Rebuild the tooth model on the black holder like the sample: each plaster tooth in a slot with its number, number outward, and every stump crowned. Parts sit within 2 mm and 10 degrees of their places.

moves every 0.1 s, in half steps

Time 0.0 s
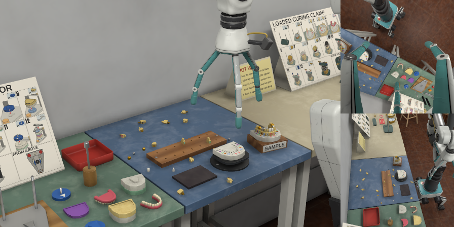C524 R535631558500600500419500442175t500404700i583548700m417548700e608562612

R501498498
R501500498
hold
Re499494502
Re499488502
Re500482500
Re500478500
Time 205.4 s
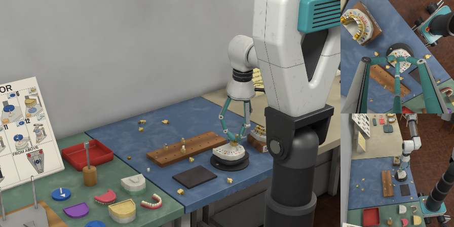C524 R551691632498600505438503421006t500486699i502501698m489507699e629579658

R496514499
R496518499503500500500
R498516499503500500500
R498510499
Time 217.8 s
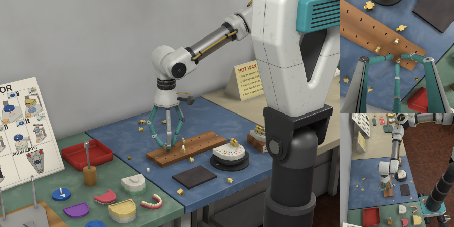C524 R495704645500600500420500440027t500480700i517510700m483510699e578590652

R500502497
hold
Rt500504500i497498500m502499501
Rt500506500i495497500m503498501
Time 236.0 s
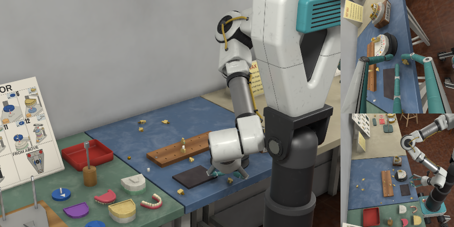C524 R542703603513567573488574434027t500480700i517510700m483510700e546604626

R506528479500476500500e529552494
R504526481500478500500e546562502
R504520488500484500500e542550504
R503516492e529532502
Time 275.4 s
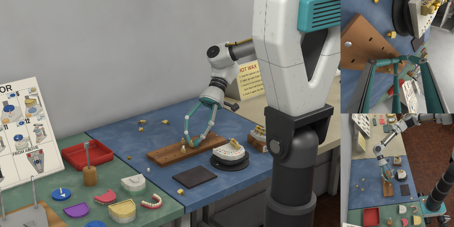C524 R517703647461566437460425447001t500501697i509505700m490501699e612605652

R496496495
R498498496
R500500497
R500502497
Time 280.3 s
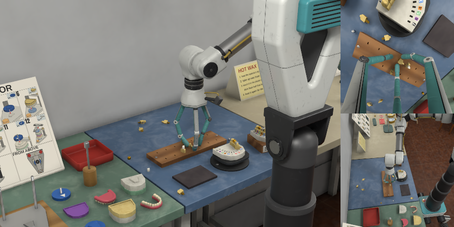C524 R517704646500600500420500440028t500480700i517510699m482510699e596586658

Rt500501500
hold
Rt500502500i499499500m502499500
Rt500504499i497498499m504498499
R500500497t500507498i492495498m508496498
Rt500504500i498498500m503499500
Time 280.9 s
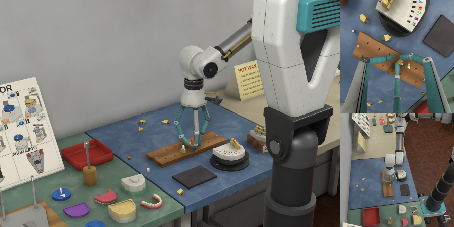C524 R517704646500600500420500440016t500486698i513507698m487507698e596586658

Rt500502501i503501501m502499501
Rt500502501m498502501
Rt500504500
Rt500505500
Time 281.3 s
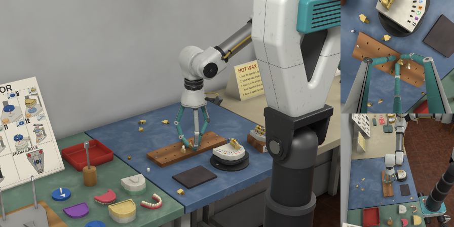C524 R517704646500600500420500440018t500490699i516509699m486509699e596586658

Rt500504500m499500500
Rt500504500i500501500
Rt500505500
Rt500505500
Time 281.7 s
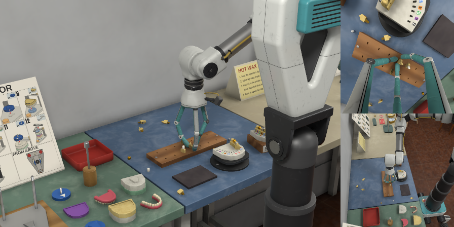C524 R517704646500600500420500440014t500496699i516510699m485509700e596586658

Rt500502499i495497499m506497498
Rt500501500i499499500m502499500
Ri497498501m503498501
Rt500501500i498499500m501499500
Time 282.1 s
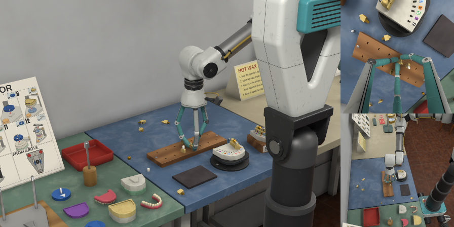C524 R517704646500600500420500440009t500498699i514508700m487507700e596586658

Rt500505498i493496498m507496497
Rt500506497i491495496m509495496
Rt500507497i490495496m510495496
Rt500506498
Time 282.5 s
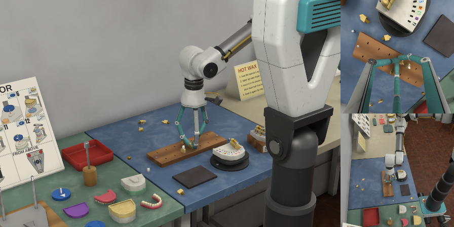C524 R517704646500600500420500440002t500502697i509503697m490505698e596586658

Rt500503499i495499499m508497498
R498498496t500503499i495499499
Rt500503499i494498498m507498498
Rt500504499
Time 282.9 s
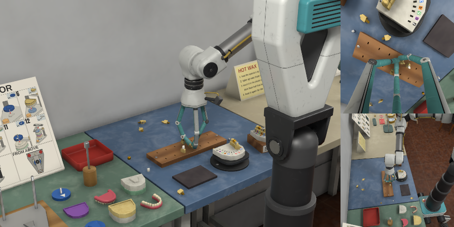C524 R517704646500600500420500440001t500502697i509504697m491502698e596586658

Rt500495502i499501502m502501501
R498496496
R498494496i498501502m503501501
R500486497i495500501m500502501
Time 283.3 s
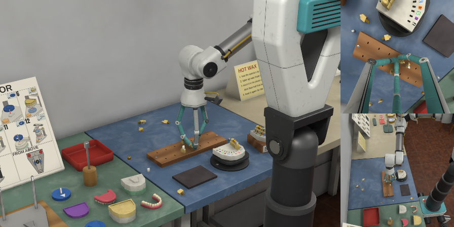C524 R517704646500600500420500440002t500498699i510502700m490503700e596586658

R500478497i494500500
R504472495500508500500i493499499m501502499
R504478495t500503499i493499497m507498498
R502486497500508500500t500507498i488496495m512494496
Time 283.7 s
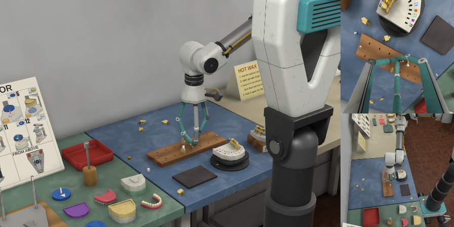C524 R517700646500600500418500443000t500498699i508503700m492504699e597584658

R501494498t500508497i487495495m512494496
Rt500506497i489495495m509494496
Rt500503499i493497497m505497498
R500494497t500501499i494498498m504497498
R500484497t500495500i499501499m499500499
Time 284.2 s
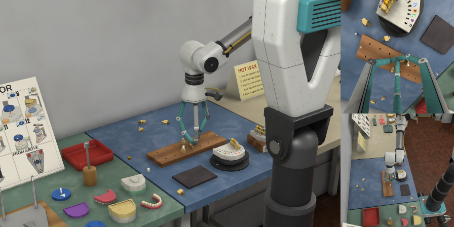C524 R517700646500600500417500444000t500498699i508503700m493504699e597584658

R500472497t500486501i506506500m493504500
R500464497t500483501i510508500m490506501
R492462501
R468470509
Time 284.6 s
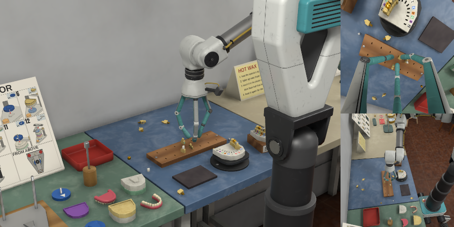C524 R517695646500600500417499444025t500481700i517510700m484509700e598582659

R442478517i501500500
R425484524
R426486522
R449490515
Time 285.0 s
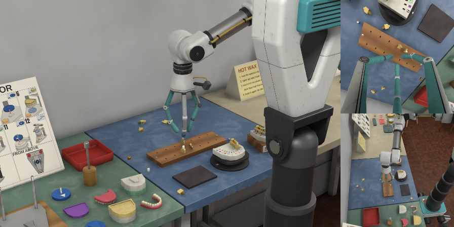C524 R507692650500600499417500444027t500480700i518510700m483510700e590581658

hold
hold
hold
hold
hold
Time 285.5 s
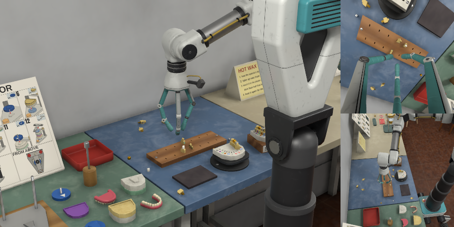C524 R503692651500600500417500444027t500480700i518510700m483510700e587581657

hold
R490492507502496501500
R479486522503492502500e484488498
R457488545505488504500
R439498565506484505500
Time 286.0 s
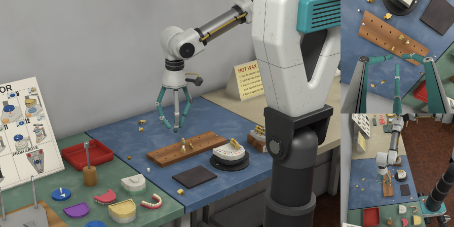C524 R501691655499600501420500441027t500480700i518510700m483510700e585580657

R425512577506480505500
R418520586506478505500
R416524589508478506500
R416524589510478507500e413536455
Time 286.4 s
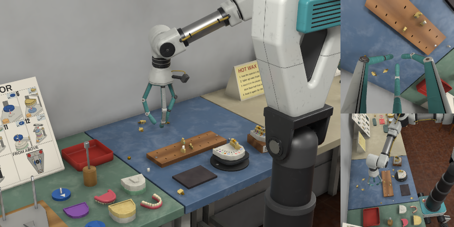C524 R488693669496600503427499432027t500480700i518510700m483510700e574584652

R418528586510478507500e409540445
R423530580510480507500e401546431
R441534563508484506500
R458532543506488505500
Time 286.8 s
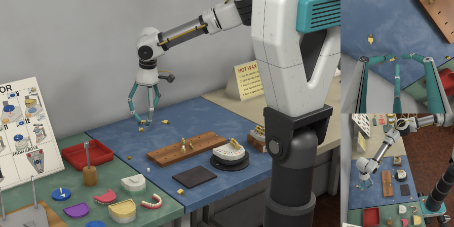C524 R475699683492600506435500424027t500480700i518510700m483510700e558591643

R478524523
hold
hold
hold
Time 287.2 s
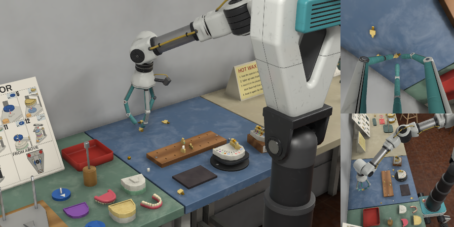C524 R472702687491599508438500422027t500480700i518510700m483510700e552595637

hold
hold
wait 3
R502494494
hold
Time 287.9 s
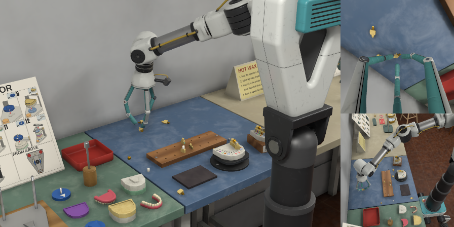C524 R472702687491599508438501422027t500480700i518510700m483510700e553595637

hold
R504496495
hold
hold
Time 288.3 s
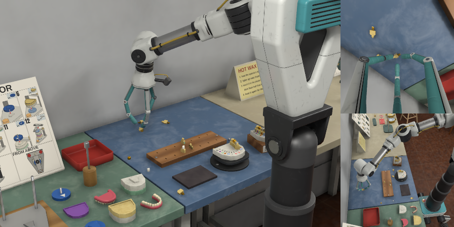C524 R472702686491599508438501422027t500480700i518510700m483510700e553594638

hold
R504510495500498500500
R504520495
R503528492
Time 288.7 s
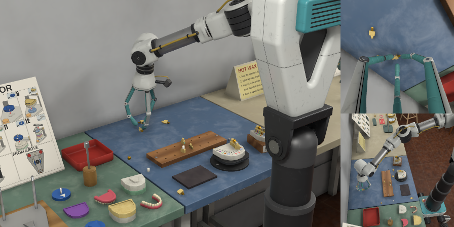C524 R473704686491599508438500421027t500480700i518510700m483510700e553596637

R502524494
R502520494
R504514495
hold
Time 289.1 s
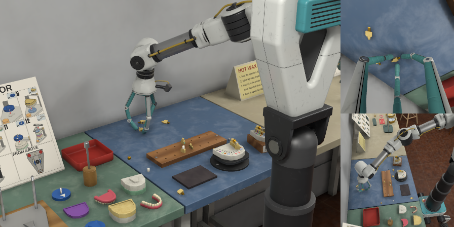C524 R473708686491599508438500421027t500480700i518510700m483510700e550599633

hold
hold
hold
Rt500505500i496498500m505497500
hold
